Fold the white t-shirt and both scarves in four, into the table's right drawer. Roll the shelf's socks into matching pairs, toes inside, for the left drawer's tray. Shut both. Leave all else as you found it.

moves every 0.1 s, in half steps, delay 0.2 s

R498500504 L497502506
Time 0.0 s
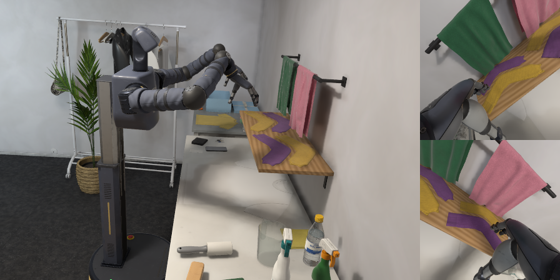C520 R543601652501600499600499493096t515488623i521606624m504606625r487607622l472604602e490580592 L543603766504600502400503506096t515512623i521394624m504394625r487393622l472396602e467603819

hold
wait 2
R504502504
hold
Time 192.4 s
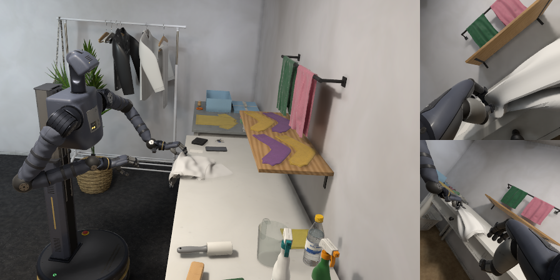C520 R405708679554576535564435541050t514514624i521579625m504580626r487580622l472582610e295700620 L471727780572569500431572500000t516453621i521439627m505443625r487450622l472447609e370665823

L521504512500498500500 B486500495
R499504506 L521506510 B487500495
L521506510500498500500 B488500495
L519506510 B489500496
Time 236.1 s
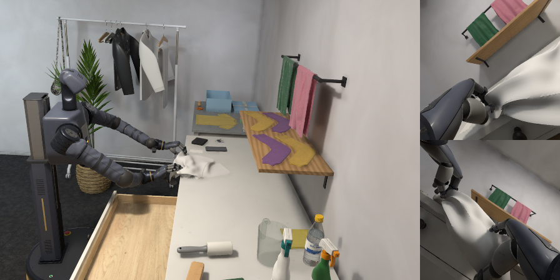C520 R463739732588543518542410509096t515488623i521598626m504606625r487607622l472605602e404706653 L470727782571570501430571500000t516453621i521439627m505443625r487450622l472447609e350694824

Rt500506501i500501499l500499501
R504500502t500509502i500499500r500494500l500495502
R504500502t501527503i500488502m500494501
R504500502t502545498i500477502m500488501r500494500l500496502
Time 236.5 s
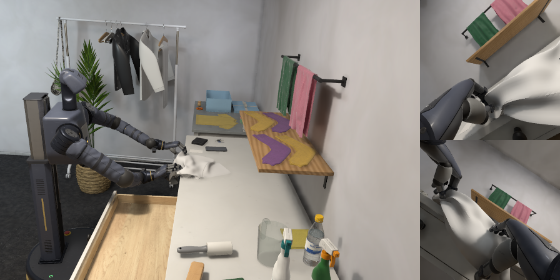C520 R463739732588544518543410509091t515494625i521598626m504601625r488602622l472602604e404705653 L471727782571570501430571500000t516453621i521439627m505443625r487450622l472447609e350694824

R504500502t503547493i499475500m500487500
R504502502500500502500t502534491i499478499m500489499r500497500l499501500
R502506502t502522488i499471494m500478496r500495500l500497501
R502508502t500501497i500480496m500486498
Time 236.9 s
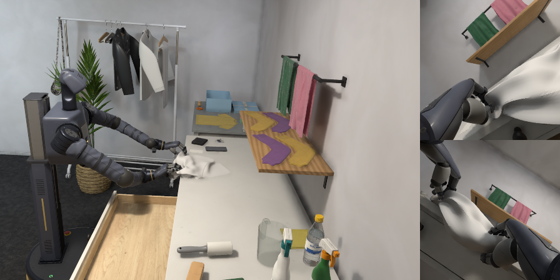C520 R464737732588544518543410509033t517539623i521585628m504590626r488596622l472596607e405705653 L470727782571570501430571500000t516453621i521439627m505443625r487450622l472447609e350694824

R502508502t499481503i500491497m500494499r500491500l500494502
R502510502t498463505i501507499m500508501r500497500l500498501
R502508502498500504500t498475504i500498499m500498501r500487500l500491502
R504506502t499474501i500505500m500505501r500498500l500497501
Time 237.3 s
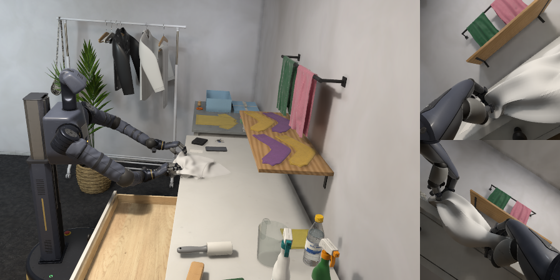C520 R464736732588544518543410508029t517535621i521579626m504579624r488588622l472591608e405704653 L470727782571570501430571500000t516453621i521439627m505443625r487450622l472447609e350694824

Rt500493500i501500500m500500501r500497500l500498500
R504504502t500497500i500501500m500502500l500500499
R504500502t500505500i500497500m500497500r500497500l500497500
R504498502t501518499i500491500m500495499r500495500l500494500
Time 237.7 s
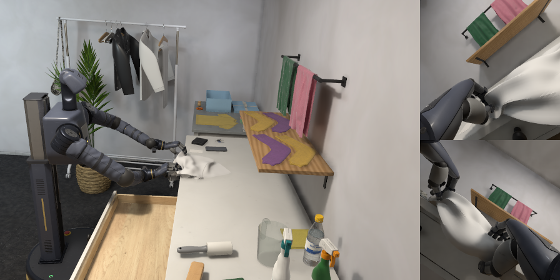C520 R464736732588545518544411509061t515508624i521584625m504584626r488584622l472587610e405704652 L470727782571570501430571500000t516453621i521439627m505443625r487450622l472447609e350694824

R504498502t502535493i500482498m500490498r500494500l500494500
R504498502t504547483i499473494m500485496r500494500l500494500
R502500502t503535486i499475494m500485497r500492500l500492500
R502502502t502516494i499481495m500488498r500490500l500490500
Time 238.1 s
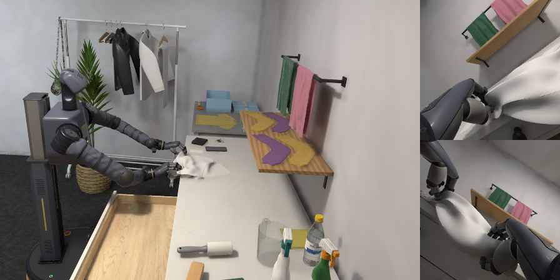C520 R465735732587545518544411509029t516532622i521575625m504577624r488578622l473580609e406703652 L471727782571570501430571500000t516453621i521439627m505443625r487450622l472447609e350694824

R502504500t501507498i500483496m500490499
R502504502t500501501i500487498m500493500r500496500l500497500
R502502502t499491504i500494500m500497501r500499499l500501500
R504500502t499485504i500500501m500500501r500501499l500503500
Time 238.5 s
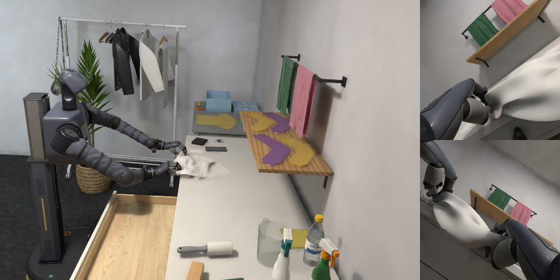C520 R465734732588545518544411509016t517540620i521571625m504571624r488570622l473570609e406703651 L470727782571570501430571500000t516453621i521439627m505443625r487450622l472447609e350694824

R504500502t499488503i500499500m500498500r500499499l500500499
R504498502t499491502i500498500m500498500l500499500
R504498502t500499501i500496500m500496500r500497500l500496500
R502500502t501515497i500493499m500497499r500495500l500495500
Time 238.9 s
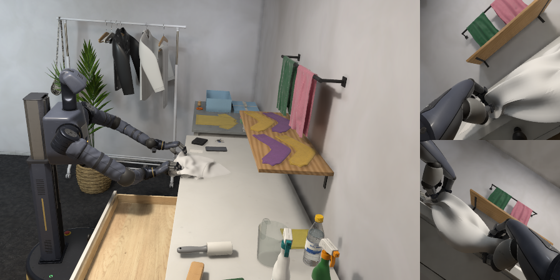C520 R466733732587545518544411509029t515525624i521570625m504570625r488570621l473571609e407702651 L471727782571570501430571500000t516453621i521439627m505443625r487450622l472447609e350694824

R502502502500500502500t503532489i499485496m500493498r500495500l500495500
R502502502t505544479i499478492m500488496r500495500l500496500
R500502502500500504500t505537480i499477491m500488496l500497500
R500504502t505534481i499476491r500496500
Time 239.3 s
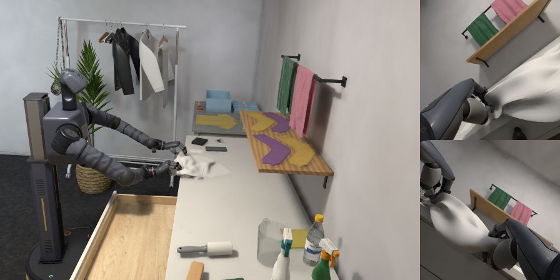C520 R466732732587546518545411509015t516537622i521566625m504566625r488565621l473566609e407702651 L471727782571570501430571500000t516453621i521439627m505443625r487450622l472447609e350694824

R500504502i499475490m501488495l500497500
R500504502498500504500t505534480i499474490m501487495r500495500
Rt505535480m501486495r501492497l500497500
R500504502500500504500r501492497
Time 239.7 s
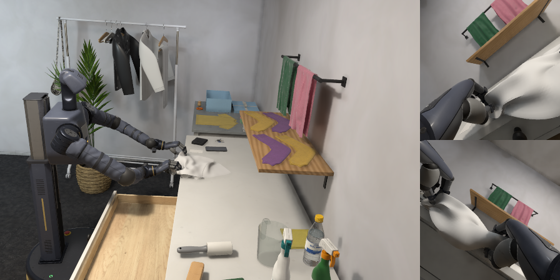C520 R466731732587547518546412509012t516539622i522566625m504565625r487565622l472564609e407701650 L471727782571570501430571500000t516453621i521439627m505443625r487450622l472447609e350694824

R500506502500500504500i496473490r501492497l500498500
R502506502500500504500t503535479r501493498
R500506502500500504500m500486495
R500506502t504536479i496472489l500499500
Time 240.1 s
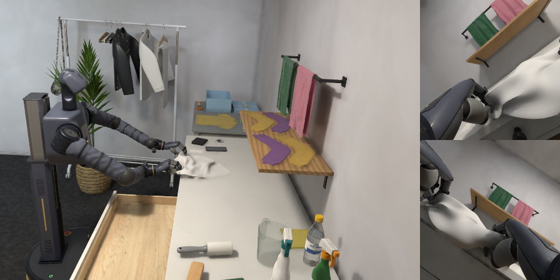C520 R466731732586548518547412510011t518540622i524566626m505564625r488563622l472561609e408701650 L471727782571570501430571500000t516453621i521439627m505443625r487450622l472447609e350694824

hold
Rl500499500
Ri503472489m501486494r500494498l500499500
Rt505536478
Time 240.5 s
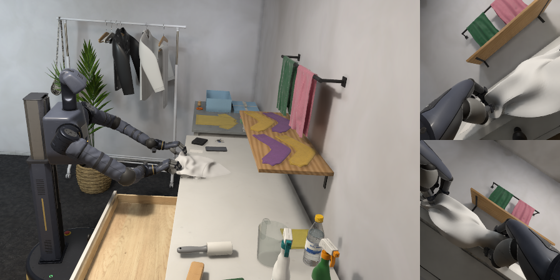C520 R466730732585549518548413510010t516540622i516566625m504564625r488561622l472560609e408701649 L470727782571570501430571500000t516453621i521439627m505443625r487450622l472447609e350694824

hold
Rl500499500
hold
hold
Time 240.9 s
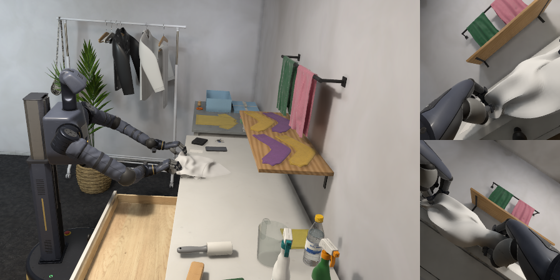C520 R466730732586549518548413510010t520539622i525565626m504563625r488561622l472559609e408701649 L471727782571570501430571500000t516453621i521439627m505443625r487450622l472447609e350694824

hold
R500484504e513480465 L494482503
R498462504e520470460 L486460503
R498450504m500487495 L484450502
R496452504500500504500t501536478r500494498 L484452502500500502500
R498454502497502514500 L484454502499500506500
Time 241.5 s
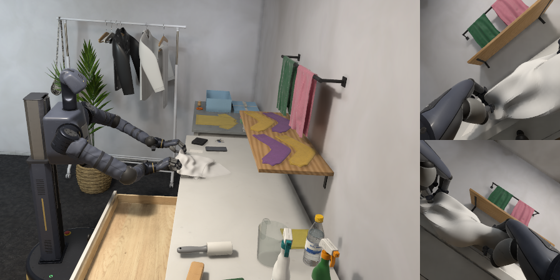C520 R466725732585549518548413510008t520541622i525565626m504562625r488561622l472559609e410697648 L469721782571570501430571500000t516453621i521439627m505443625r487450622l472447609e348690827

R498454502496506524500i495472488m501487494l500499500 L484458502499500512500
R496454504495506528500r501494498e517464466 L486460503498500516500
R494458503495506530500e517462470 L485462505498500516500
R492462503495508530500 L486464503498500516500
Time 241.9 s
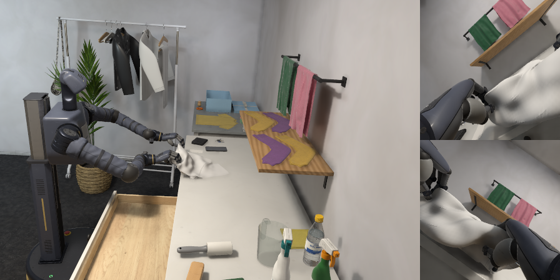C520 R465715732579560515559420510008t519541622i521565626m504561625r487559621l472559609e413691647 L465711782567574501426567500000t516453621i521439627m505443625r487450622l472447609e347680831

R488464503495508530500r500496499 L484468500498502516500
R488466503495506530500 L484470502498500516500
R488470503495506528500 L486472501498500516500
R492484503496504518500r501496499 L492486501
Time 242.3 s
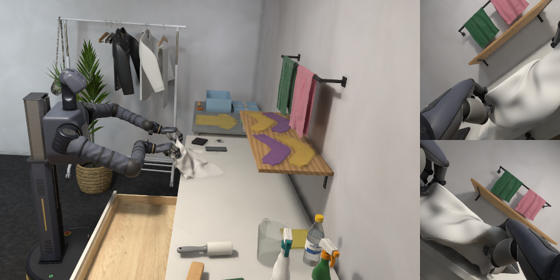C520 R462707731564576509576435509007t519541622i517565625m504561625r488556621l472558609e415686649 L461703782557582500418557500000t516453621i521439627m505443625r487450622l472447609e346672833

L498498502500500504500
hold
Rt502537478r500496498
hold
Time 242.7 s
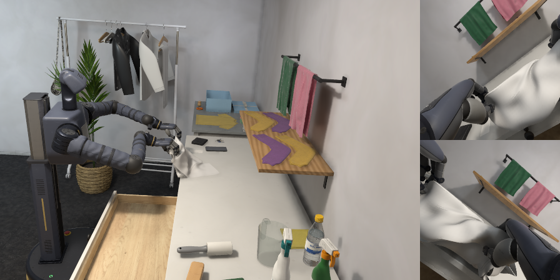C520 R460703731556583506582444509007t519541622i517564625m504560625r488556621l472558609e416684650 L459700782552585500415552500000t516453621i521439627m505443625r487450622l472447609e347670834

Ri503472489l500499500
hold
Rt502537477m500488495 L502502502
Ri499471488
Rt501538477m500488495
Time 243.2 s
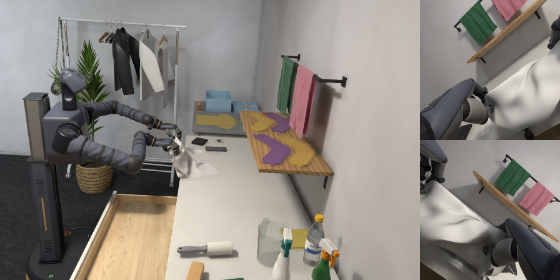C520 R460704731556582506582443509007t521540622i521564626m505560625r487556621l472558609e416684650 L460700781552585500415552500000t516453621i521439627m505443625r487450622l472447609e347670834

Rm501488495l500499500
hold
Rt500539476
Rm501488494
R500492502 L500494504
R500468502500504502500e509480467 L500470502
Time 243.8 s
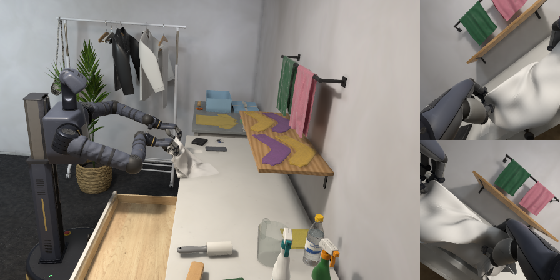C520 R460704731556582506582443509007t522540623i523564626m504559625r487556621l472557609e416684650 L460700781552585500415552500000t516453621i521439627m505443625r487450622l472447609e347670834

R500446500500506504500e513468471 L498450502
R500438502500506504500e513466473 L498442500
R500440500500506504500 L498442500
R498440500500506504500 L498442500e533472493
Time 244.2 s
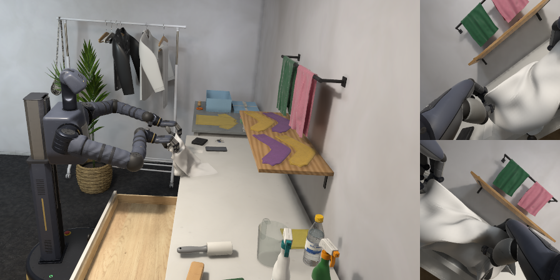C520 R460695731555583505583445507007t523540623i523564626m505560625r487556621l472556609e418678652 L459692781552585500415552500000t516453621i521439627m505443625r487450622l472447609e347667834

R498440500500506502500 L498444502
R498440500500506502500 L496444502
R498442500500506504500 L496444502
R496444500500506502500 L496446500500502500500
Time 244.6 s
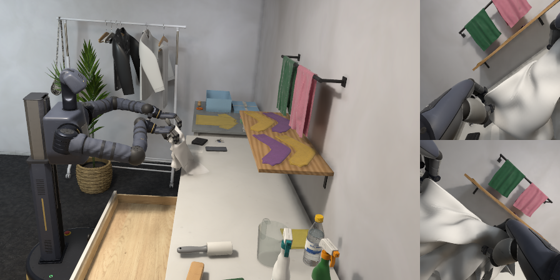C520 R459682730554584502584446503007t522540623i523564626m505560625r487556621l472556609e419672655 L459679781552585500415552500000t516453621i521439627m505443625r487450622l472447609e347662835

R494444499500506500500e509466469 L494446499
R490444499e509464467 L490446501498502498500
R486444499498504498500e507474471 L486446501
R482444500e507474469 L482446500500502498500
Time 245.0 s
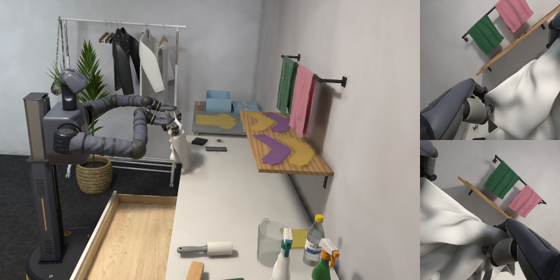C520 R458669729553585500585447500007t522540623i524564626m505560625r487556621l472556609e419663658 L458666780553585500415553500000t516453621i521439627m505443625r487450622l472447609e348658835

R478446500500502498500e507466467 L478446500500504498500e529474491
R474446499500502498500e506450460 L476448500500504498500e527468491
R472444499500504498500e504430458 L474446499
R470448499500504498500e500426456 L470450499498502498500
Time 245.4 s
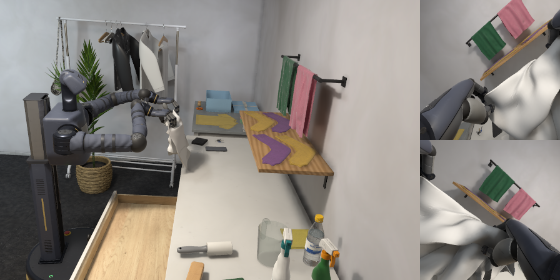C520 R454657728554584499584446499007t522540623i524564626m505560625r487556621l472556609e419654660 L454654779554584499416554502000t516453621i521439627m505443625r487450622l472447609e346654835

R468448499e499430452 L470448499498504498500
R466448499500502498500e493424451 L468450499500504498500
R470456499e491430451 L472456499
R484476500498502500500e496462453 L484480502
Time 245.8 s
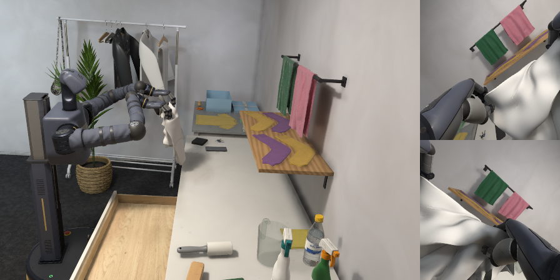C520 R447645727556583498583444497007t522540623i524564626m505560625r487556621l472556609e417637659 L447642778556583498417556503000t516453621i521439627m505443625r487450622l472447609e343651836

R498494504 L498496504
hold
hold
hold
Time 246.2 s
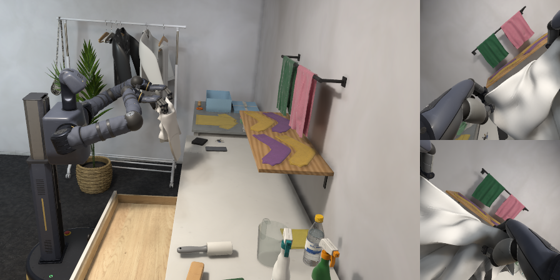C520 R444640727557582497582443497007t522540623i524564626m505560625r487556621l472556609e415631659 L444637778556583498418556504000t516453621i521439627m505443625r487450622l472447609e343650836

hold
R500498504 L498502504
R499498506
hold
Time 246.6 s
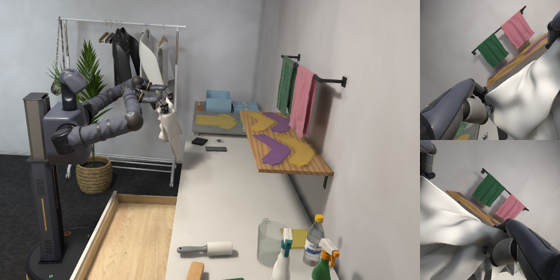C520 R444640727557582497582443497007t522540623i524564626m505560625r487556621l472556609e415631659 L444637778556583498418556504000t516453621i521439627m505443625r487450622l472447609e343650836

R500500504
hold
hold
hold
